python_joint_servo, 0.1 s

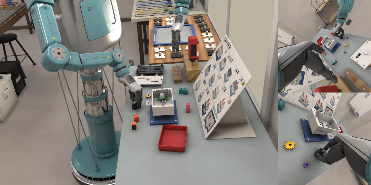R joints 39 30 -85 99 3 -79 99, 400 -135 831, 0 0 -100, 95 -30 0, 7, tips 15 31 124, 15 62 126, 7 44 71. L joints 73 48 -86 99 91 -47 -26, 462 147 1018, 0 0 -100, -34 94 0, 96, tips 15 12 123, 21 -106 124, 4 -106 125. Torso joints 435. Base. Camera 1156 -1082 1599, -53 68 -51, 82 57 -9
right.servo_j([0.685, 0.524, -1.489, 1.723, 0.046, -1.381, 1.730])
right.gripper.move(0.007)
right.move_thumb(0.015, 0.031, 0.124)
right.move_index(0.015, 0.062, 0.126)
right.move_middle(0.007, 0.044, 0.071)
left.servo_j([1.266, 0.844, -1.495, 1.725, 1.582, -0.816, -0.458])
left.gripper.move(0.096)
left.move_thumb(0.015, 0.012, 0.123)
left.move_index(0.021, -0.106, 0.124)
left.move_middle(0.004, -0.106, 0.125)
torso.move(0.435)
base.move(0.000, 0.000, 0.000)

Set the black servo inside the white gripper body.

right.servo_j([0.685, 0.525, -1.488, 1.727, 0.047, -1.384, 1.729])
right.gripper.move(0.000)
right.move_thumb(0.016, 0.038, 0.122)
right.move_index(0.016, 0.054, 0.124)
right.move_middle(0.007, 0.044, 0.068)
